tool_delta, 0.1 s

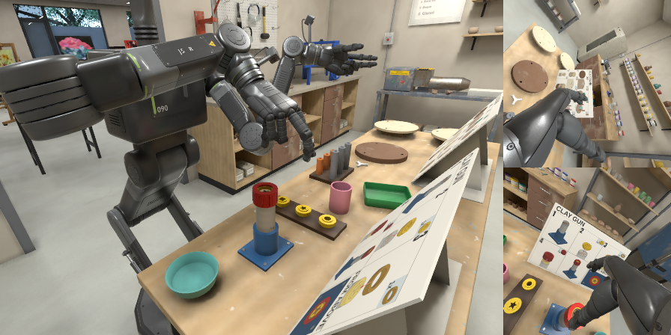R 61 183 483, 13 99 2, 66 -8 -75, 96, tips 15 -12 123, 23 106 124, 6 106 125, -10 40 66, -22 39 60. L 342 27 828, 71 -5 -70, -66 -37 -65, 96, tips 15 12 123, 23 -106 124, 6 -106 125, -10 -41 66, -22 -39 60. Base. Camera 1247, -2 42 91, 100 4 0

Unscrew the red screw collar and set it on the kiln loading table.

R481489499505493516500t500500500i500500500r500500500l500500500 L500500500t500500500i499500500m500500500r500500500l500500500 B500500500
